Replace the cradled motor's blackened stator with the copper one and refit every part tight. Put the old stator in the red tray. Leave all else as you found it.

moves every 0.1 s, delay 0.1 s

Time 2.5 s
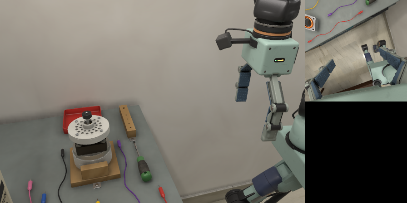C531 R555584374500600501492499600138e624525427

hold
R500498500
R500493500e500493500
R500487500e500486500
R500481500e500481500
R500476500e500480500
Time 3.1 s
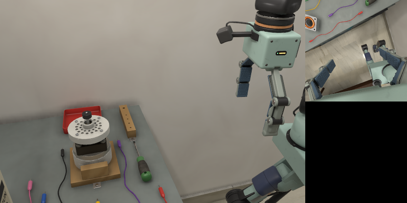C531 R555580374500600501492499600138e624522427

R500475500e499480499
R500478500e499480500
R500479500e500479500
R500480500e500479500
R500480500e500480500
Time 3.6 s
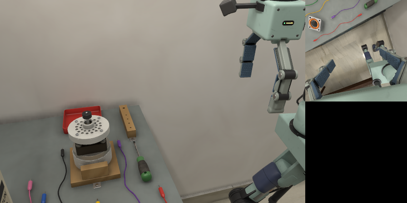C531 R555567374500600501492499600138e624511427

R500481500e500480500
R500481500e500480500
R500479500e500479500
R500480500e500479500
R500480500e500479500
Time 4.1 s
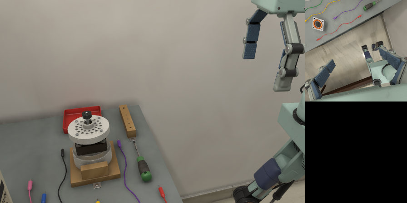C531 R555556374500600501492499600138e624500427

R500479500e500479500
R500479500e500479500
R500484500e501479500
R500490500e501483501
hold
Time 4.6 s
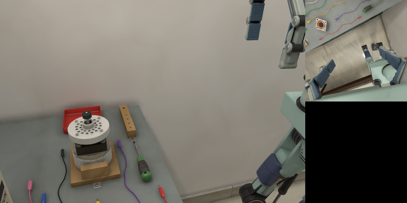C531 R555546374500600501492499600138e624489427

hold
hold
hold
hold
R492511505500499500500
R483523510500498500500
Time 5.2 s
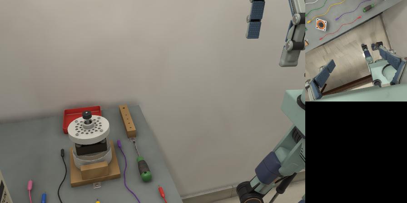C531 R555546374500600501492499600138e624487427

R476533515500497500500
R472537517500496500500
R471539519499496500500
R471539519499496500500
R471539519500496501500
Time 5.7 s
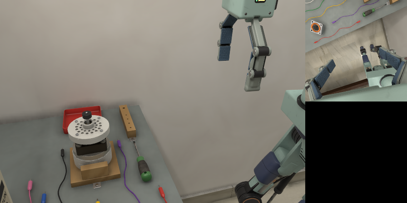C531 R545561381500600501486499599138e619488426

R471539518500496501500
R471539518500496501500
R471539518500496501500
R471538518500497501500
R473537517500497501500
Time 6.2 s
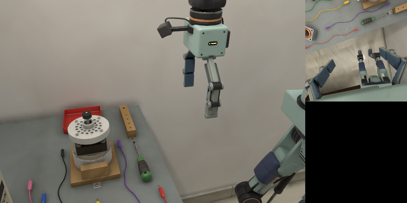C531 R527584392500600500478500597138e607492422

R477532515500497501500
R482524512500497501500
R490512506
R497504501
hold
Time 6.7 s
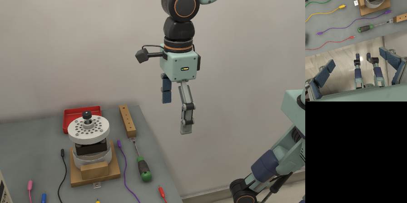C531 R516599399500600500473500596138e596497419

hold
hold
B506497500
B516492500
B528487500
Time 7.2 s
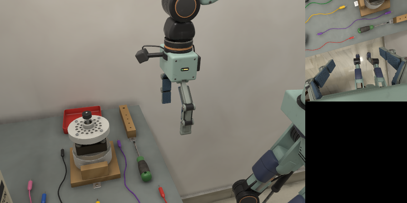C531 R516599399499600500473500596138e595497420

B539481500
B547477500
B553475500
B557473500
B558473500
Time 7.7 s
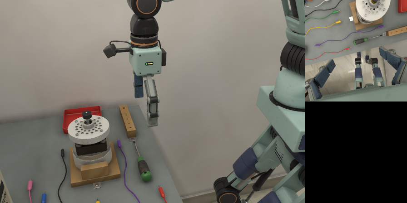C531 R494599408499600500473500596138e573497428

B556473500
B552475500
B545478500
B536483500
B525488500
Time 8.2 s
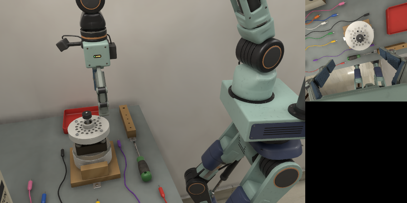C531 R463600419500600500473500596138e543497439

B514493500
hold
hold
hold
hold
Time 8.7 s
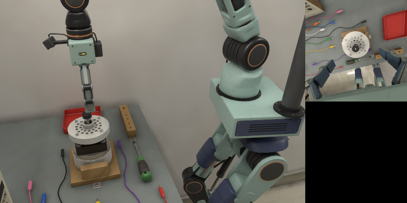C531 R456599422500600500473500596138e535497442

hold
R494510500500499500460
R488519500500499500460
R490523500500500499460
R496521499499500500460
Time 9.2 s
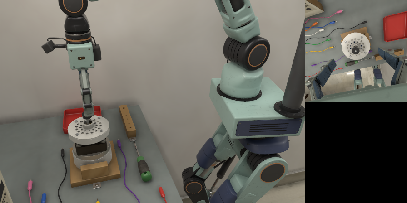C531 R454603422500600500472500596129e532499441

R500512500499500501460
R500504500500500501460
R500500500500500500465
hold
hold
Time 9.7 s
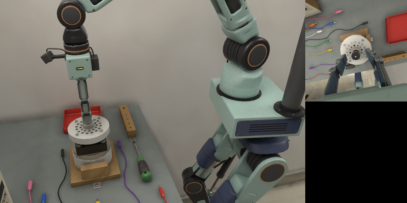C531 R453609421500600500472500596058e530500441

R500500500500500500460
R500500500500500500460
R500500500500500500460
R500500500500500500465
R500500501
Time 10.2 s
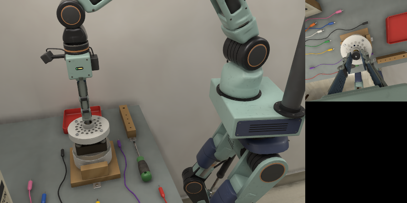C531 R453609421500600499472501596028e530500441

hold
hold
hold
R500485501
R501471499
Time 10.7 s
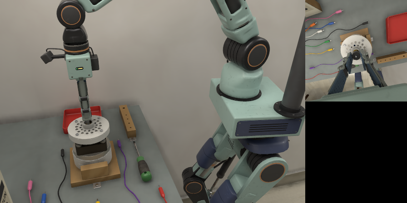C531 R453609421500600499472501596027e530500441

R507467490
R513480478
R518499467
R522515461
R522524461
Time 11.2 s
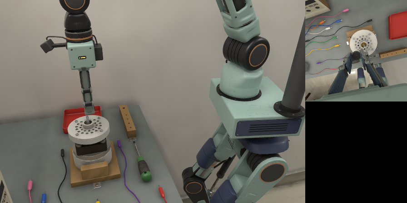C531 R459600411500600500472500596027e536497440

R520526464
R516528471
R513530477
R510531483
R508530487
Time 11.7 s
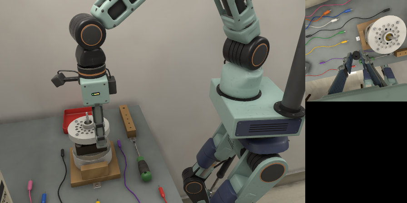C531 R467613396500600500472500596027e535500432

R505529490500500500500
R504527493
R503526495
R503525496
R502523496
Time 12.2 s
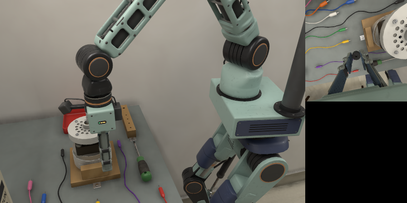C531 R470629391500600500472500596027e530505426

R502523497
R501521498
R501520498
R501519498
R501518499
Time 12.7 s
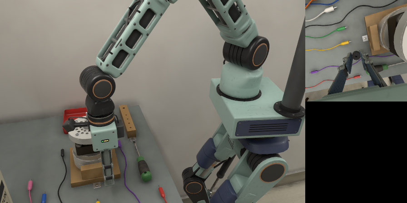C531 R471642389500600500472500596027e526510422

R500518500
R500517500
R500517500
R500517500
R500517500
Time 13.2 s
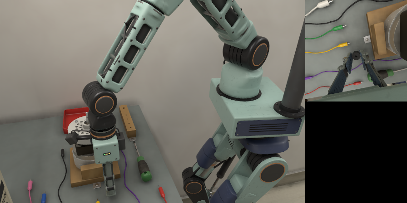C531 R472652389500600500472500596027e522515420

R500515500
R500509500
hold
hold
R500502500500500500515
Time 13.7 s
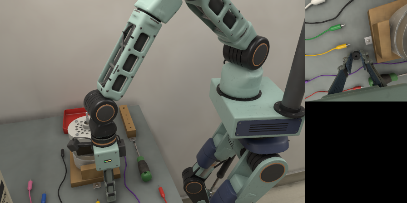C531 R472656389500600500472500596027e519518418

hold
hold
hold
hold
hold
R500485500500500500504
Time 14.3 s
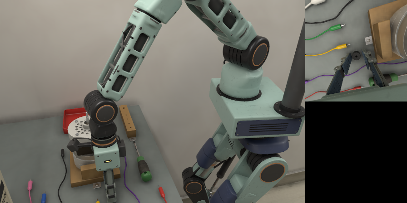C531 R472657389500600499472501596041e519519418

R501469502501503500500
R507461507506513502500
R514467513512524504500
R519480516516532505500
R521493520518537507500e534505464
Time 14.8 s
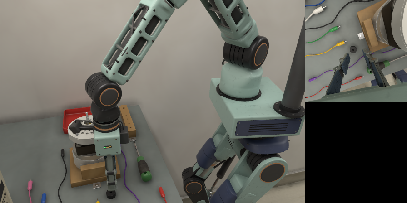C531 R473644391498600505484495599046e530511417

R521499521518539510500
R522500520516539514500
R522499521514539518500
R522499522512538522500
R521499521510536526500
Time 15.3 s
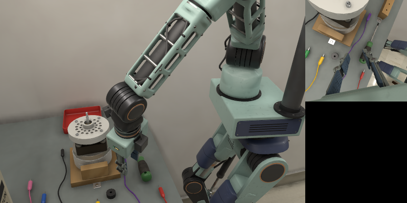C531 R486640403493592539560473575046e548514400

R520501519509533527500
R515509514507526521500
R510517510505518514500
R504514506503509507500
hold
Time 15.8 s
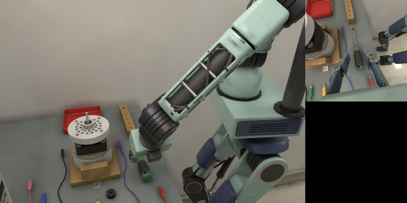C531 R494643411483580557595498530046e567525386

hold
R500502501503494501497
R499506503505490502500
R498510506503494501500
R497513510499502500500
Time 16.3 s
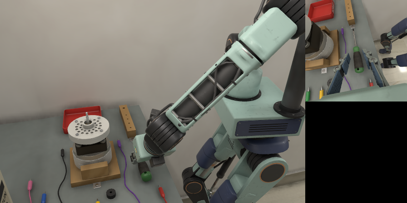C531 R495646412477577559594500535043e570528383

R496516512497507499500
R497516512496508498500
R497515510
R498513509
R499508505
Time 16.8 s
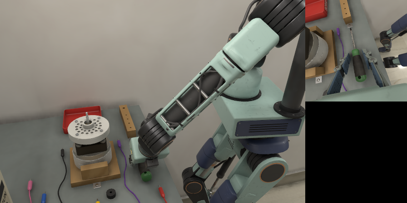C531 R493653418483579558596500528043e562532382

hold
hold
R500502501500500500490
R500502501500500500490
R499502501500500500490
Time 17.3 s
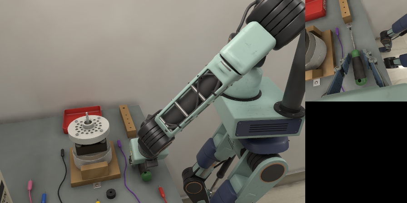C531 R493655419483580558596500528040e562533382

R499502501500500500490
R499502501500500500490
R500502500500500500472
hold
hold
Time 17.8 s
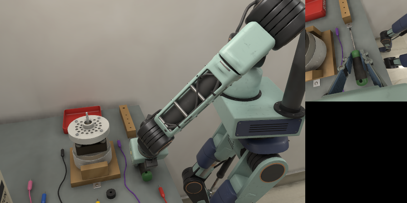C531 R492655420483580558596500527026e561533382

hold
hold
R503489491
R505475483500499499500
R504461485500497496500
R500457496500494491500
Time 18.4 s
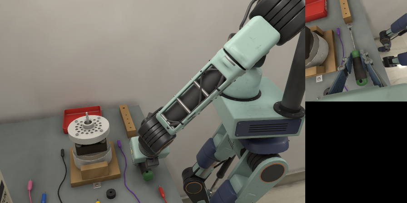C531 R494650416483580558596500528026e564529383

R492466519500486480500
R486476539501478469500
R483482549501474464500
R483482550500473463500
R484483550499473464500
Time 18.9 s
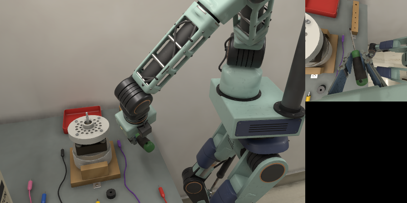C531 R490635425498583556580468550026e550513400

R483483550498473465500
R483482550496473465500
R483482550493473466500
R483482551491474467500
R483482551489475469500
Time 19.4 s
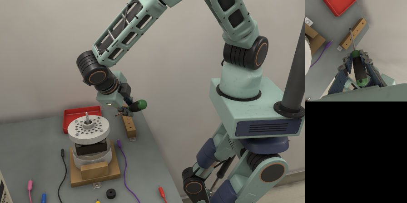C531 R480624455526577558505439579026e527512419

R483483550487477470500e473507530
R483483550486478470500
R483483550486478470500
R483484549485478471500
R487496538488483478500
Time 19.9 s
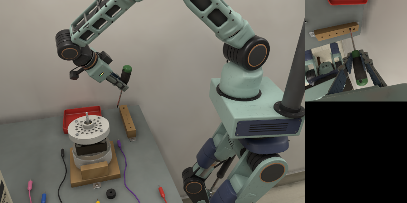C531 R471615482545570555443475578026e512516436

R492508525492489485500
R497509511497494493500
hold
R500500499500499500500
hold
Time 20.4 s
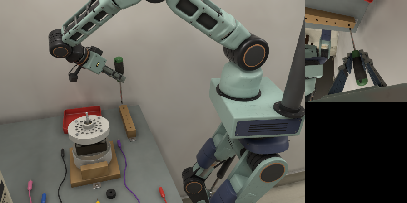C531 R467615494553565555427501569026e504523444

hold
R504510502502499501500
R507519503503497501500
R505522501
R502519499501499501500
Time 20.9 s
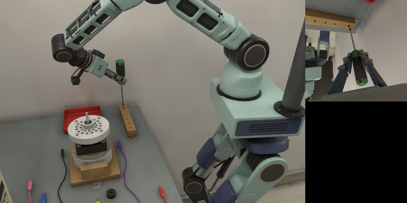C531 R468619495551564558426499567026e504524443

R502514499501500503500
R503514498501500505500
R504517498502500506500
R504519498502500507500
R504521498501500507500
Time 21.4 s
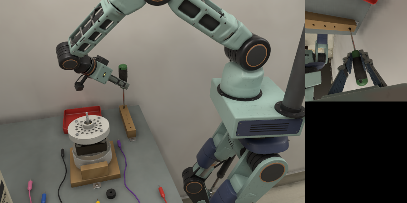C531 R470623494548563561425494566026e504524440

R504523498501500507500
R506513501503500506500
R505503498503500506500
R502503499
hold
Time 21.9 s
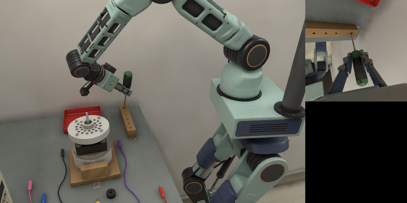C531 R473629492539566564426481565026e507522436

R500502501500500500500
hold
hold
R499502501500500500530
hold
